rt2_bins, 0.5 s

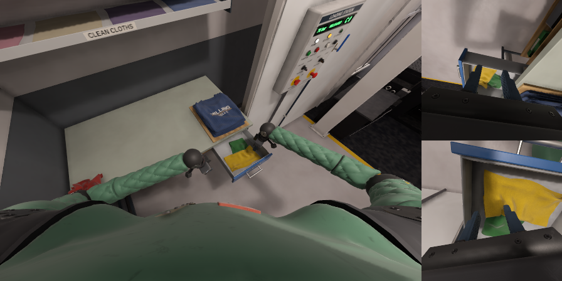R 612 -324 797, 3 4 -100, -81 59 0, 48. L 430 12 897, 20 -32 -93, 85 53 0, 40. Base. Head 0 58. Camera 129 -3 1665, 52 0 -85, 0 -100 0

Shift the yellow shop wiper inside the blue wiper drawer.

0 131 131 128 129 128 75 137 128 128 128 128 128 128 163 128 128 128 128 128
